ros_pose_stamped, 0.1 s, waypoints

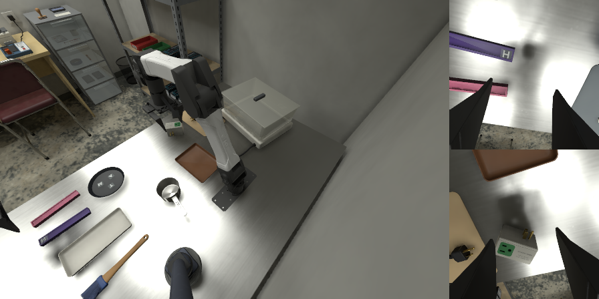R 399 -293 118, -2 3 -100, 5 100 3, 75. L 398 293 110, -1 -2 -100, 0 100 -2, 75. Camera -110 -55 637, 41 -44 -80, -74 -68 0
right_pose: {position: {x: 0.3987, y: -0.2934, z: 0.1178}, orientation: {x: -0.026, y: -0.999, z: -0.016, w: 0.013}}
right_gripper: {position: 0.0750}
left_pose: {position: {x: 0.3982, y: 0.2927, z: 0.1095}, orientation: {x: -0.001, y: -1.000, z: 0.009, w: 0.007}}
left_gripper: {position: 0.0750}

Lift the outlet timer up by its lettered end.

right_pose: {position: {x: 0.4021, y: -0.2982, z: 0.1125}, orientation: {x: 0.046, y: -0.998, z: -0.034, w: 0.004}}
